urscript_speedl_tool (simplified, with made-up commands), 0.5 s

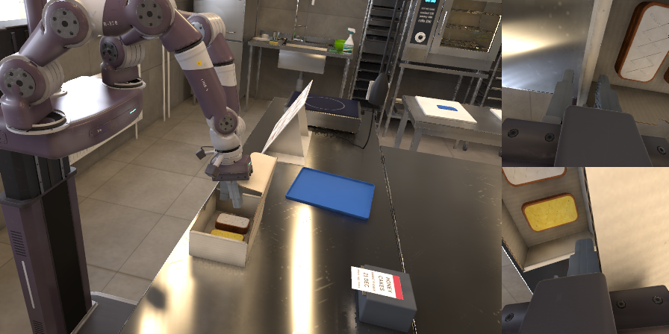R 15 527 826, 24 97 -6, 94 -25 -22, 0. L -20 623 1017, -1 100 0, -22 0 -98, 30. Base. Camera 691, 4 46 89, 100 -9 0

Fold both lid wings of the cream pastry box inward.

right: speedl(in_tool([-0.169, -0.032, -0.069, 0.27, -0.04, 0.86]), a=5)
right: rq_move(201)
left: speedl(in_tool([0.040, -0.057, -0.123, -0.04, 0.02, 0.24]), a=5)
left: rq_move(195)
set_base([0.000, 0.000, 0.000])
